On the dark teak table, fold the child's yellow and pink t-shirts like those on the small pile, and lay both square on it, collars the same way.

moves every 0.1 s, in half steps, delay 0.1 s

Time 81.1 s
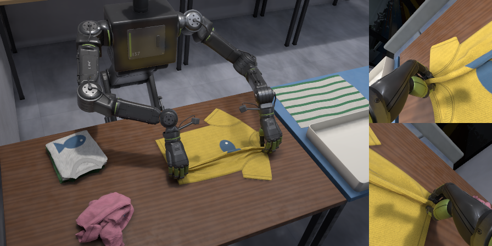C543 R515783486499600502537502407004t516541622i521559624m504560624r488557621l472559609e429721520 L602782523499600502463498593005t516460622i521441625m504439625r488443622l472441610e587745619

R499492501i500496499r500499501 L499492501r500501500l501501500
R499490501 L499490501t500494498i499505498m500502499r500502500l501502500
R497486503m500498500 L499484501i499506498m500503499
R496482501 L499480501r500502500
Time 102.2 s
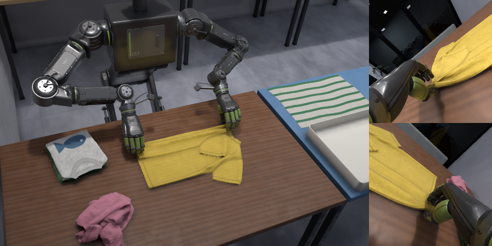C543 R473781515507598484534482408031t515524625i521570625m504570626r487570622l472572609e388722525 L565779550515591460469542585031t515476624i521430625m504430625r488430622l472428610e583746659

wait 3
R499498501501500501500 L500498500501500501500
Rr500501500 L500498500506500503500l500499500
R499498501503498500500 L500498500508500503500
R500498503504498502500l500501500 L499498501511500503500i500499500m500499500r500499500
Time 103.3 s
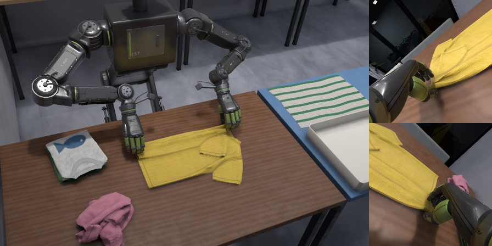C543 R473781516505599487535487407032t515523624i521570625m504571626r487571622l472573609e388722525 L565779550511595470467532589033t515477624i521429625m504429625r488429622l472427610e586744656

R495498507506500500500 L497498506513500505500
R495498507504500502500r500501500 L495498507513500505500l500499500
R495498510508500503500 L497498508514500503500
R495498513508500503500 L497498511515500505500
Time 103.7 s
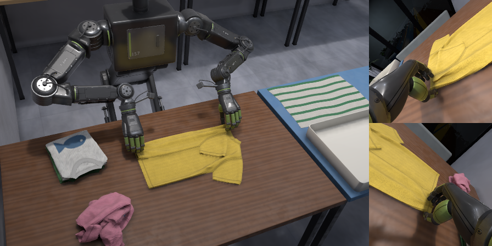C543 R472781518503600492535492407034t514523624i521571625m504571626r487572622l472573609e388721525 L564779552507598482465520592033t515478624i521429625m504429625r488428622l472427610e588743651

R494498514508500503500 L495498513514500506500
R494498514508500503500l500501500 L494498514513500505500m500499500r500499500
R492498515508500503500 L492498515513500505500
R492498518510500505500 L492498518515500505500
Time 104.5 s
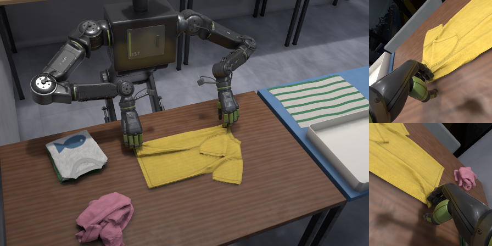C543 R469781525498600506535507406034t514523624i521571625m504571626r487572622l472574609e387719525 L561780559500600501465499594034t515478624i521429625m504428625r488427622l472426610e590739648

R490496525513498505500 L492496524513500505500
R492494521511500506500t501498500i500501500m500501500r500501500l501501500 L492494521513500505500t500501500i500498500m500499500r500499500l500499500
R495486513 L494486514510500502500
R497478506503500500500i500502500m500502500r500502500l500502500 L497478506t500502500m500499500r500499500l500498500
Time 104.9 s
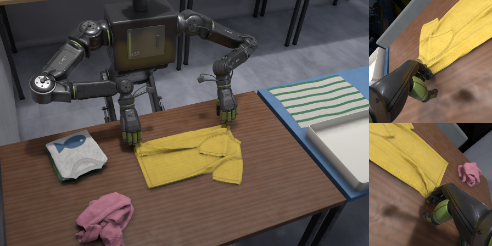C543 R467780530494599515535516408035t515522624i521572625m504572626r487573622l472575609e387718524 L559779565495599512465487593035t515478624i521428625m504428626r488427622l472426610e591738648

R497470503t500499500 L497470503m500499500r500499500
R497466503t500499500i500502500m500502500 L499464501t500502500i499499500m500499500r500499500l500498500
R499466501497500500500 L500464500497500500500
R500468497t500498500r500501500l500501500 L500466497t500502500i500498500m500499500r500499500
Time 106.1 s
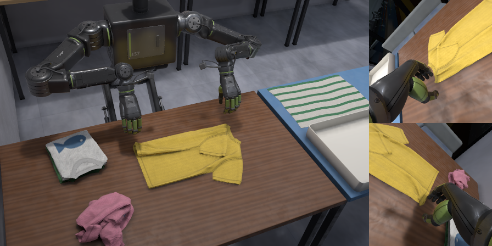C543 R469761526496599511535512407043t515518624i521576625m504576626r487577622l472578610e387708523 L561760561497600506465493593043t514482624i521424625m504424626r487423622l472421610e594735640

R503482489497500500500t500499500 L502480487499500499500
R503488492 L500488492499500499500
R500494497499500499500 L500494497
R499496501
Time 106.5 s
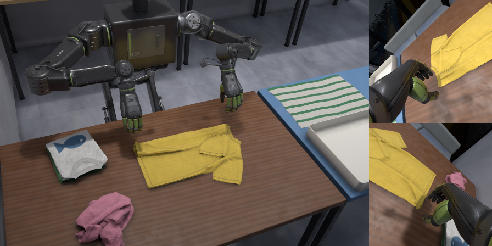C543 R470758524496599510535511407044t515517624i521576625m504576626r487577622l472579610e387707523 L561756558498600505465494593044t514483624i521423625m504423626r487423622l472421610e594735638

hold
hold
R502498493 L498498489500504500500
R506500483t500501500i500499500m500499500r500499500l500499500 L498498472499506501500t501498500i500501500m500501500r500501500l500501500
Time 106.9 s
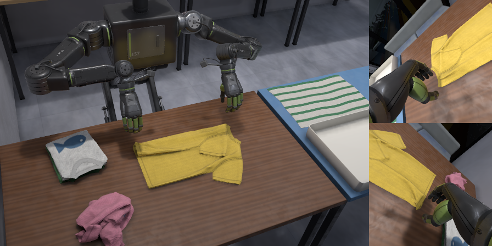C543 R470757524497599510535510407044t515517624i521576625m504576626r487577622l472579610e387707523 L561756558498600505465495593044t514483624i521423625m504423626r487423622l472421610e594735637

R510500472 L501498453497510500500t501499500
R513500464499500499500r500498500l500498500 L500500438499512499500r500502500l500502500
R516500458496500498500t500506499i500498499m500498499 L499500428499516499500t500495500i500503500m500502500
R518502454t500501500i499500500m500499500r500498500l501498500 L499500422497518500500t500499500i499500500m500501500r500502500l501502500
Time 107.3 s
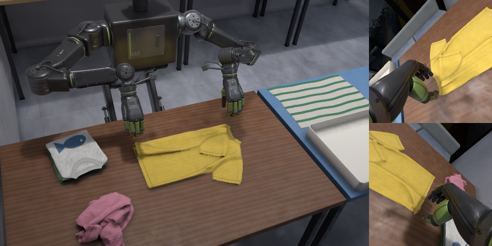C543 R472758518497600509535510407043t515518624i521575625m504575626r487576622l472578610e388707523 L562756549498600505471495596043t515482624i521424625m504424626r487424622l472422610e592739629

R518504451t500504500i500498500m500498500 L499500422497516500500t500495500i500502500m500502500
R518504451497500497500t500500501m500498500r500498500l500498500e510498496 L501502424496516498500t500501500i499500500r500502500l500502500
R518506454t500504500m500499500 L501502426496516498500t500496499i500503499m500502499
R518506454496500498500t500501500i500498500m500498500r500498500l500498500 L501504426497518500500t500499500i500503500m500502500r500502500l500502500
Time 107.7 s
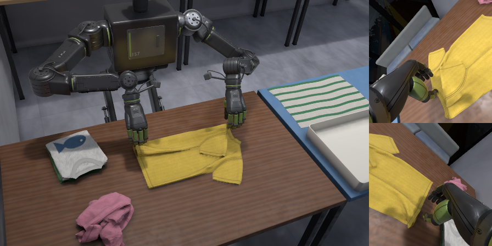C543 R477759506498600507535508407037t515521625i521573625m504573625r487574622l472575610e391707522 L562757529499600504485496599038t515479624i521426625m504426626r488426622l472424610e587741613

R519506453t500504499 L502504425497518500500t500496500i500502500m500501500
R519508453496500498500t500499500i500498500r500498500 L503504427496516498500t500500501m500502500
R519510453t500499500m500499500 L502508428496516498500t500497500i500501500
R518514454496500498500t500499500i500501500 L500514429497516500500t499500500i501500500m500501500r500501500l500501500
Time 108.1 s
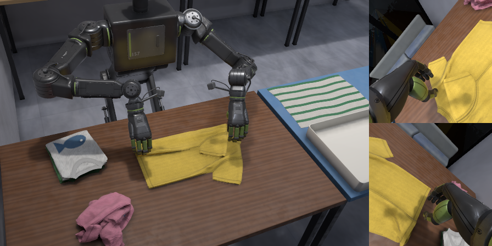C543 R480761496498600505535506407033t515524624i521572625m504572625r487572622l472574610e395708521 L563758514500600503497497600033t515476624i521428625m504428625r488428622l472426610e583741603

R518520454496500498500i500499500 L502520431497514500500t500501500i500501500
R518526454496500498500i500501500l500499500 L503528432497514500500
R518532454496500498500i500499500 L503536432497514500500t500501500
R518536454497500497500 L502540434497514500500
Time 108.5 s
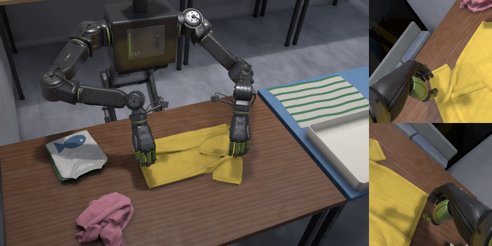C543 R485766486498600503535503407033t515523624i521571625m504571625r487571622l473574610e399711519 L563763499500600502509498600032t515477625i521429625m504429625r488429622l472426610e577740592

R516536455497502497500 L503542441497512500500
R514534462496500498500i500501500 L504538448497512500500m500501500
R511526474496500498500t500505500i500499500m500498500 L502530460497508500500
R506516483t500499500i500501500m500499500 L501520475497506500500
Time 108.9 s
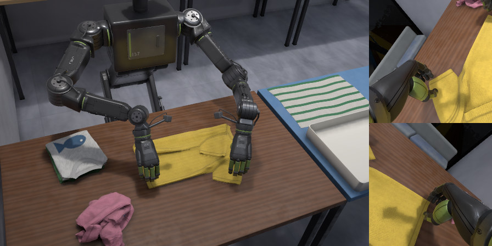C543 R489774476500600501536501407033t515523624i521571625m504571625r487571622l472573610e405715519 L564773485500600501519499598033t515477624i521429625m504429625r488429622l472426610e569738582

R503506492t500504500i500498500m500499500 L501508489
Rt500498500i500499500
Ri500499500 L500498503
hold
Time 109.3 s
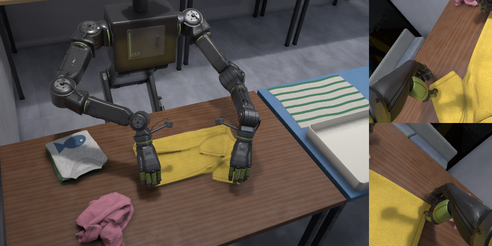C543 R490777473500600500535500406030t515525624i521570625m504570625r487571622l472573610e407716519 L564775481500600500522500598032t515477624i521429625m504430625r488429622l472426610e566737579

hold
Rm500501500
L500498503
R500496500
L500498503
R501498501
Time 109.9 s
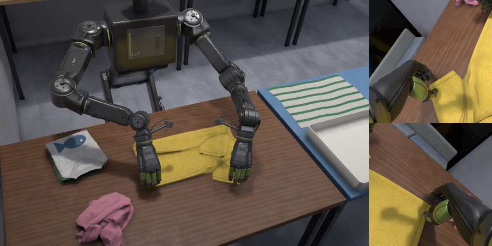C543 R490777473500600500535500406032t515523624i521570625m504571625r487571622l472573610e407716519 L565776481500600500522500598032t515477624i521429625m504430625r488429622l472426610e566737579

hold
R500498503
R499502501 L500502503
R500510500 L500510503
R500518500 L500518503
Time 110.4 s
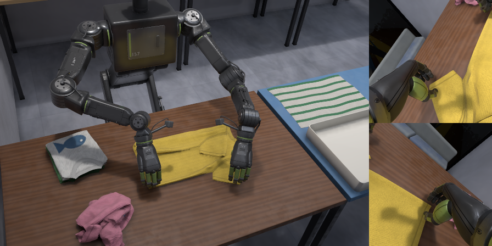C543 R490777473500600500535500406032t515523624i521570625m504571625r487571622l472573610e407717519 L565776481500600500521500598032t515477624i521429625m504430625r488429622l472426610e566737579

R500520500 L499518501
R499520499 L499518501
R500520500 L499518501
R500514500 L500514503
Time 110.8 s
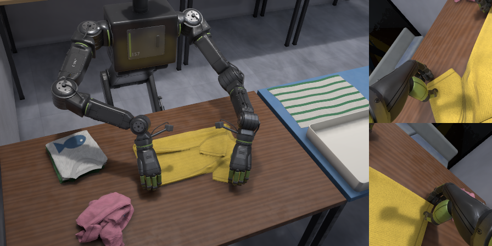C543 R490782473500600500535500406032t515523624i521570625m504571625r487571622l472573610e408718519 L565780481500600500522500598032t515477624i521429625m504430625r488429622l472426610e565738579

hold
hold
R500498503 L497498503
hold
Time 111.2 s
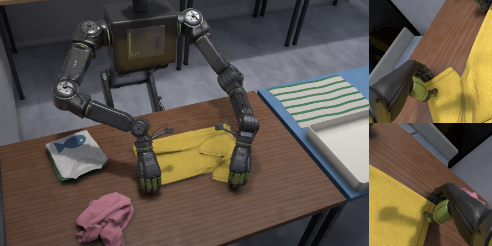C543 R490784472500600500535500406032t515523624i521570625m504571625r487571622l472573610e408719519 L565783481500600500522500598032t515477624i521429625m504430625r488429622l472426610e565739579

hold
R498498504t500502500m500499500r500494500l500494500 L501498504t500498500m500501500r500506500l500506500
R497498506t500506499i500497499m500498499 L501498507t501493499i500502500m500502500
R495498507t500504500i500496500m500495500 L500498508t501489498i500505499m500503499
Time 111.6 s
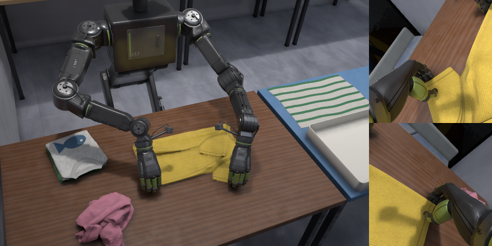C543 R490784473500600500535500407029t515525624i521569625m504570625r487567622l472569610e408719519 L565783482500600500522500598029t515475624i521430625m504431625r488433622l472431610e565739580

R497498508t500503500m500495500r500496500l500496500 L500498508t501489497i500506499m500503499r500502500l500503499
R498498507t500502501i500498501 L501498507t500492498i500505499m500503499r500502500
R497498506t500503500i500496500m500495500r500495500l500495500 L502498509t500495499m500503500r500502500l500502500
R495498507t500503500i500496500m500495500 L502496509i500502500r500502500l500502500
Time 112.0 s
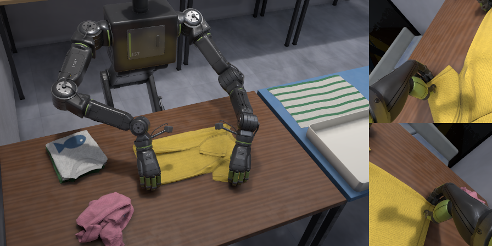C543 R490784474500600500536500407022t515529624i521566625m504565625r487564622l472565610e407720519 L565783483500600500521500598014t516464622i521436624m504434624r488436622l472434609e566740581

R497498508t500504500i500495500m500495500r500495500l500495500 L500496508t500498500i500502500m500502500r500502500
R497498508i500496500m500495500 L498498507t500498500i500503500m500502500r500502500l500502500
R498498507t500503500i500495500m500496500 L501498507t500497500m500502500r500502500l500502500
Rt500504500i500496500 Li500502500m500502500r500502500l500502500
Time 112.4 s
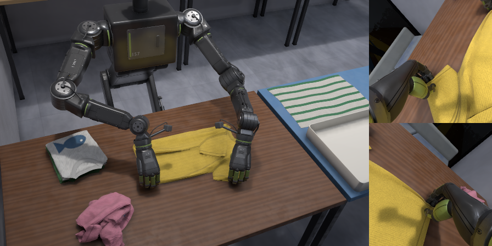C543 R489784475500600500535500406012t515533624i521561625m504559625r487558622l472560610e406720519 L565783484500600500522500598009t516462622i521438624m504436624r488438622l472436609e567741582

Rt500503499i500498499r500496500l500496500 Lt500497500i500502500m500503500r500503500l500503500
Rt500507498i500496499m500498499r500495500l500495500 L499498501i500502500
Rt501511496i499494498m500496498r500495499 Lt500498500i500503500m500503500r500503500l500503500
Lt500497499r500503500
